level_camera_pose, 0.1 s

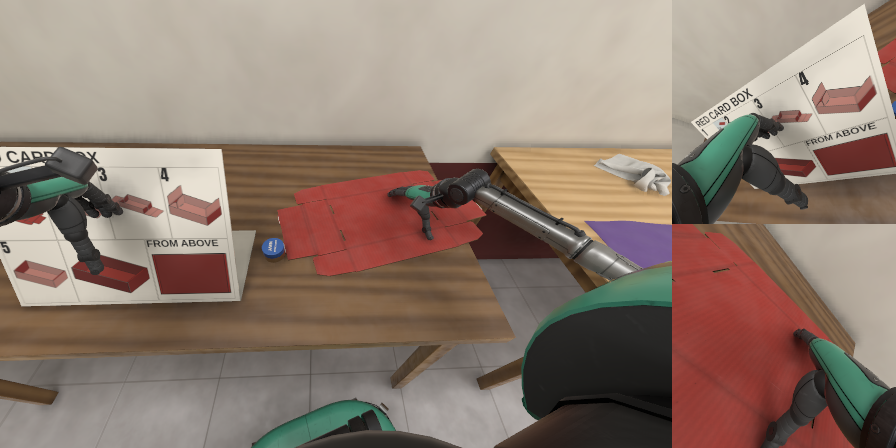R 227 511 485, 2 100 1, -41 0 91, 96, tips 14 -37 105, 26 139 101, 11 149 106, -17 141 102, -31 125 83. L -347 317 248, 0 100 0, 34 0 -94, 96, tips 15 12 123, 21 -106 124, 4 -106 125, -13 -107 122, -28 -104 102. Base. Head -20 42. Camera 1306, 3 74 67, 100 -4 0
R557628371502600501459500591096t500500500i500500500m500500500r500500500l500500500 L413579312500600500534500406096t500500500i500500500m500500500r500500500l500500500 B500500500 E500500

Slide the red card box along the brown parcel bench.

R557630368503600499459502591096t501500500m502489509l500500501
